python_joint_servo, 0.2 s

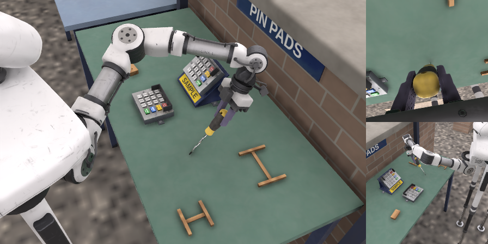R joints -29 112 98 86 -127 -103 -35, 701 -111 134, -38 13 -92, -34 -94 1, 32. Torso joints 631. Base. Camera 99 -559 913, 47 49 -73, 73 -69 1
arm.servo_j([-0.508, 1.960, 1.713, 1.505, -2.212, -1.802, -0.616])
arm.gripper.move(0.032)
torso.move(0.631)
base.move(0.000, 0.000, 0.000)

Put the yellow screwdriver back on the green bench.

arm.servo_j([-0.506, 1.941, 1.731, 1.512, -2.117, -1.674, -0.593])
arm.gripper.move(0.027)
torso.move(0.629)
